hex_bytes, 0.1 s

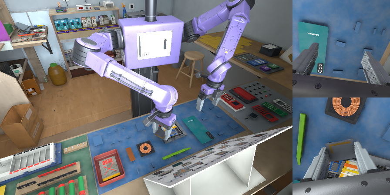R 68 568 458, 0 100 0, -79 0 61, 51. L 302 528 598, 0 100 0, 92 0 40, 88. Base. Camera 618, 0 62 78, 100 0 0

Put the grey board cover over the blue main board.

7D07E07FC80080072C81F8008008008008008000FF800800800
